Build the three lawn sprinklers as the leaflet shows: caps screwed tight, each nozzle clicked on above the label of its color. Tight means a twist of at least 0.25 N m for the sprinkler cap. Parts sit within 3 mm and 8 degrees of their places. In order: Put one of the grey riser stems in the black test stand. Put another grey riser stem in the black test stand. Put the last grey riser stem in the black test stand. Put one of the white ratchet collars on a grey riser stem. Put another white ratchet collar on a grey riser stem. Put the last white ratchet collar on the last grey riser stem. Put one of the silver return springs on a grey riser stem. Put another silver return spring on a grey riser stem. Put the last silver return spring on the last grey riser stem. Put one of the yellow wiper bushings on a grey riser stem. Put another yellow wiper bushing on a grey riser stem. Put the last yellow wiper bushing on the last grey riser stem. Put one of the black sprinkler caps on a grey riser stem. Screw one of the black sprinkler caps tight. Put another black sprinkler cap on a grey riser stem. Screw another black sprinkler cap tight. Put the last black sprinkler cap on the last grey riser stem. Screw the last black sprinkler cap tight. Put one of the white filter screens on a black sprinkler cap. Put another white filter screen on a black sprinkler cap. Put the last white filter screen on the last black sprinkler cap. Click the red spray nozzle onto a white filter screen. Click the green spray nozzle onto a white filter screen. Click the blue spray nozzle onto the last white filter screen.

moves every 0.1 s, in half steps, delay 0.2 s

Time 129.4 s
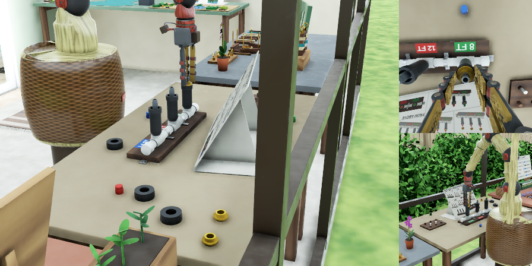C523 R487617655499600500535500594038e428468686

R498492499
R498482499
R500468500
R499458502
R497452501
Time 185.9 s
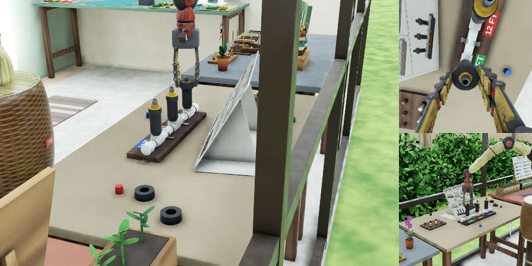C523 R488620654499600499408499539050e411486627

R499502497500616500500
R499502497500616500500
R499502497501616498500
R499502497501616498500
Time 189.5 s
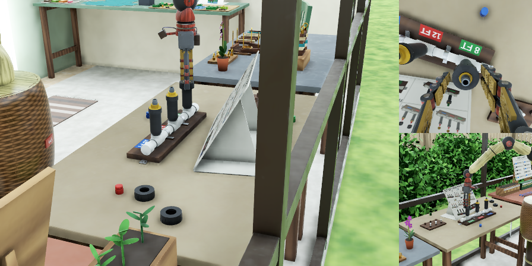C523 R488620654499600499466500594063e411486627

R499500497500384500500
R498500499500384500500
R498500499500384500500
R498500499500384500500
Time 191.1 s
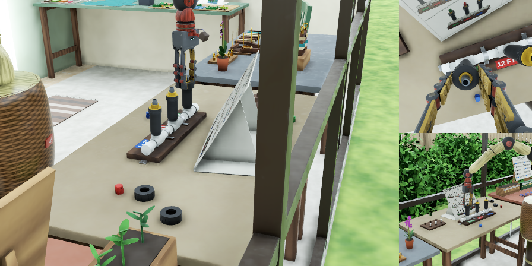C523 R488620654499600499440499420050e411486627

hold
hold
hold
R499500497500548500500
R499502497500598500500
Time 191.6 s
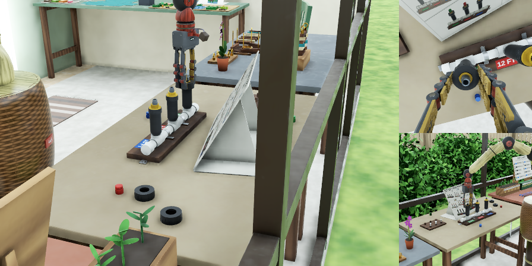C523 R488620654499600499440499420050e411486627

R499502497500616500500
R499502497500618500500
R499502497500618500500
R499502497500618500500
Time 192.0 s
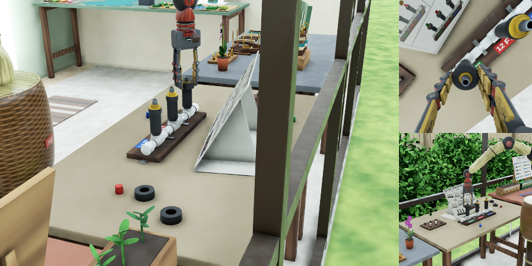C523 R488620654499600499403499476050e411486627

R499502497500618500500
R499502497500618500500
R499502497500618500500
R499502497501616498500
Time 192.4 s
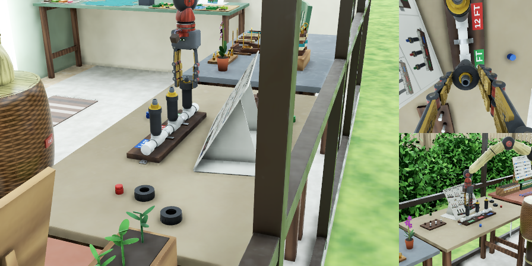C523 R488621654499600499427500568050e411486627

R499502497501616498500
R499502497500618500500
R498502499500618500500
R498502499501618498500
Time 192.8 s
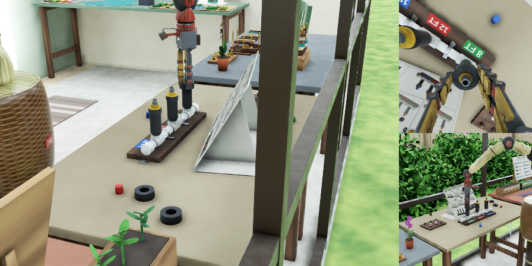C523 R488621654499600499494501600050e411486627

R498502499501618498500
R499502497500618500500
R499502497500618500500
R499502497500618500500
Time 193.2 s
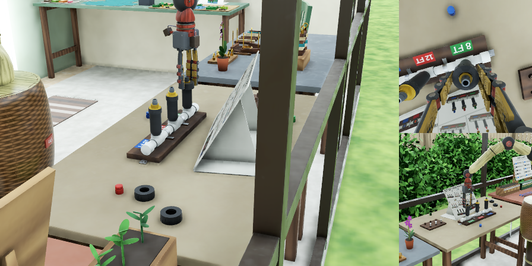C523 R488621654499600500581501559050e411486627

R499502497500618500500
R499502497500614500500
R499502497500594500500
R499500497500574500500
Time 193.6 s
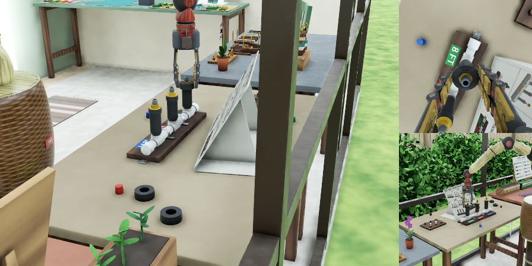C523 R488621654499600500599501486050e411486627

R499500497500556500500
R499500497500542500500
R499500497500526500500
hold
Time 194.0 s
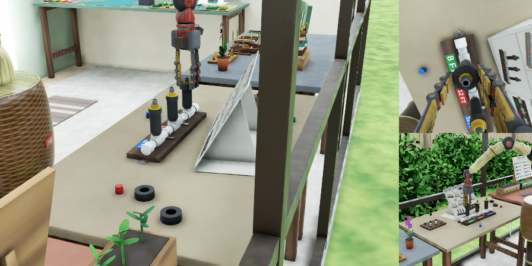C523 R488621654499600500581501441050e411486627

R496500494498506499490
hold
hold
hold
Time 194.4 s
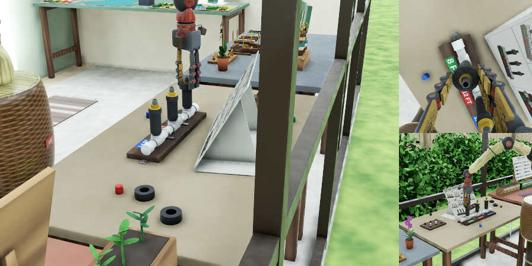C523 R488621655499600500576501435049e411486627

hold
hold
R496502494498514499500
R496502494498524499500
R494500493498520499500
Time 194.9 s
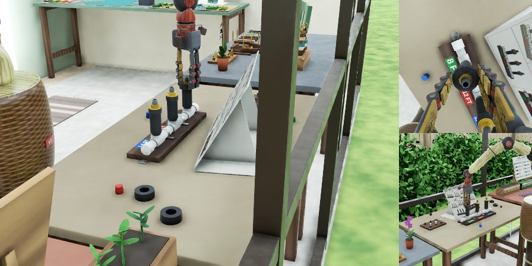C523 R488621655499600500574500433049e411486627

R494500493
hold
hold
R494500493499506502516
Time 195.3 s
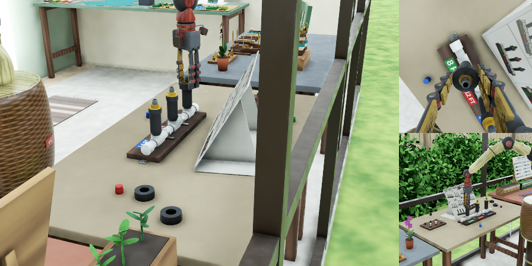C523 R488621655500600500570500429049e411486627

hold
hold
hold
hold
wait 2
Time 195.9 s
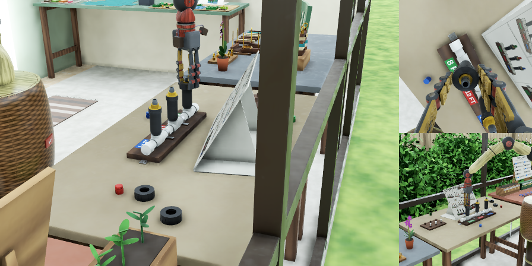C523 R488621654499600500569500428056e411486627

hold
R498494499
R496478498
R496458498
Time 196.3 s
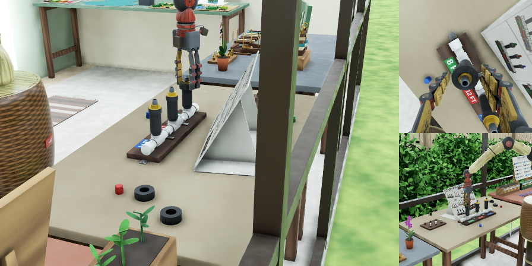C523 R488621654499600499568500427065e411486627

R497438497
R500430480500496500503
R503430453500486500500
R504446424500478500500
